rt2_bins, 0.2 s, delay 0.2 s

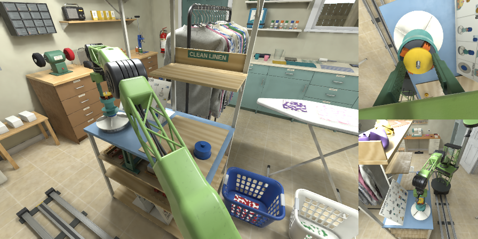R 1055 326 247, 0 1 -100, 68 -73 -1, 55. Base. Head -17 33. Camera 25 169 667, 80 -25 -55, -29 -96 0

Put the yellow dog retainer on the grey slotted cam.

0 128 128 128 128 128 128 91 128 128 128 128 128
